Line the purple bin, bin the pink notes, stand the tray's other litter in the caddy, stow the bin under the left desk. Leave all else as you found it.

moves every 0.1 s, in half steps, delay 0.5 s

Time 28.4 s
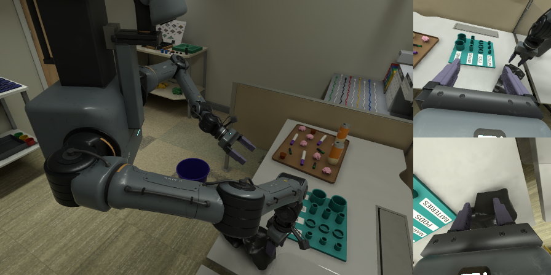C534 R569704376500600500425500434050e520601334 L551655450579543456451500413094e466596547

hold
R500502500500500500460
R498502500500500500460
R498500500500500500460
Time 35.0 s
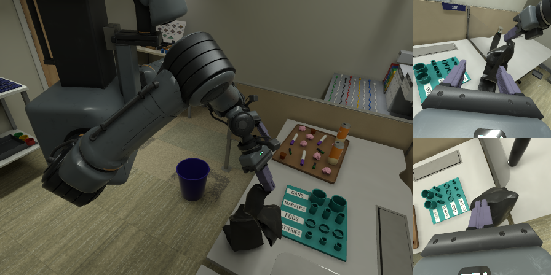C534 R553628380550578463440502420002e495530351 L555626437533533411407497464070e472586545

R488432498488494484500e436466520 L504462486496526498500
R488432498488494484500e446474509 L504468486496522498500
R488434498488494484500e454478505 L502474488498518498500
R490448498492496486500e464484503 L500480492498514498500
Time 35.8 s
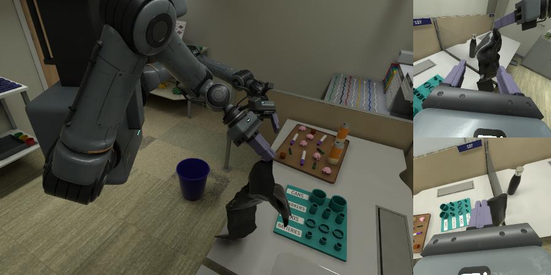C534 R548598379571555457448500415002e471515359 L556610431499527404400500501070e484581537

hold
hold
hold
hold
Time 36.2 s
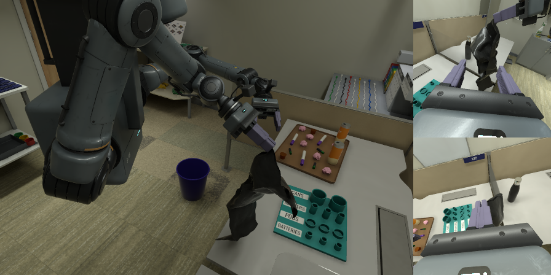C534 R547592379574550456449500414002e467513359 L556608430494526404400500506070e487581535

hold
hold
hold
hold
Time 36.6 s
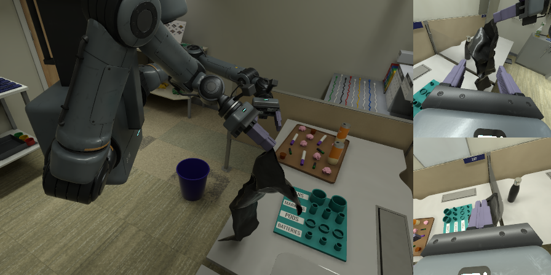C534 R547592379574550456449500414002e467513359 L556608430493526404400500507070e487581535

hold
hold
hold
hold
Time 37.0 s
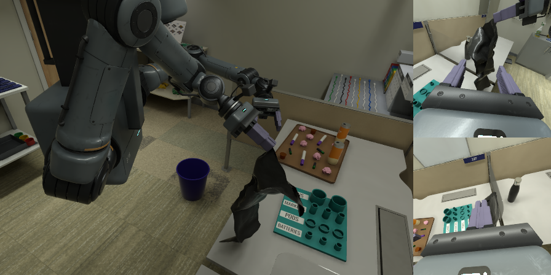C534 R547592379574550456449500414002e467513359 L556608430493526404400500507070e487581535

hold
hold
hold
hold
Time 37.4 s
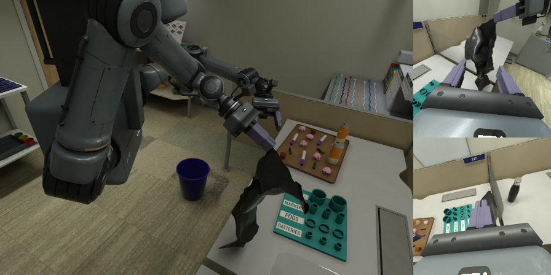C534 R547592379574550456449500414002e467513359 L556608430493526404400500507070e487581535

hold
hold
hold
hold
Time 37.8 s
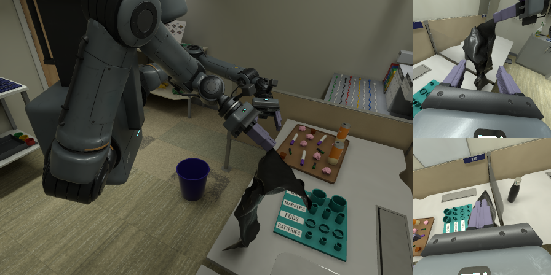C534 R547592379574550456449500414002e467513359 L556608430493526404400500507070e487581535

hold
hold
hold
hold
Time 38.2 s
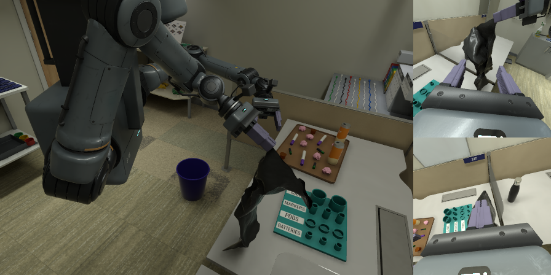C534 R547592379574550456449500414002e467513359 L556608430493526404400500507070e487581535

R498500504500488498500 L490504506500498500500
R496498506500476498500 L482508512498496500500
R494498506500470500500 L478510515498496500500
R496498508500470500500 L480510514498496500500
R498498508500472500500e505498444 L480510516498496500500
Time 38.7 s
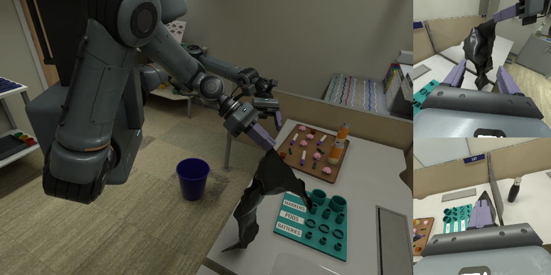C534 R547592379574550456449500414002e467513359 L556608430493526404400500507070e487581535

R498500508500472500500e516506436 L480512516498496500500
R496500508500472500500e516510432 L480510516498496500500
R496498508500472500500e518516428 L480510514498496500500
R496498508500472500500e522522423 L480510516498496500500
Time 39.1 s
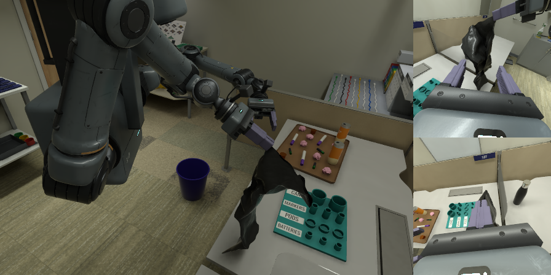C534 R546592381582550472467501406002e465511349 L552610433496525403400500504070e482582539

R496498508500472498500e518524424 L480510516498496500500
R494498508500472498500e518530422 L480510514498496500500
R494498508500472500500e524540415 L480510514498496500500
R494498508502472500500e526552411 L480510516498496500500
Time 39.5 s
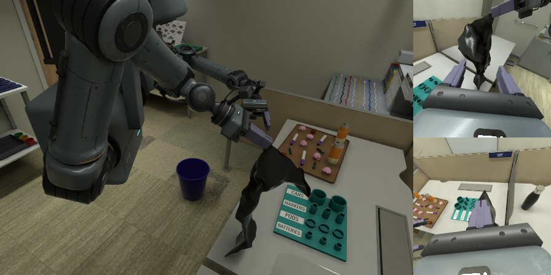C534 R545592382586549487485501401002e468512339 L549612436499523403400500501070e477583542

R494498508502472498500e524556415 L482510516498494498500
R494500508500472500500e512556420 L480510516498494500500
R494500508500472500500 L478510517498496500500
R492500508500472500500 L480510514498496500500
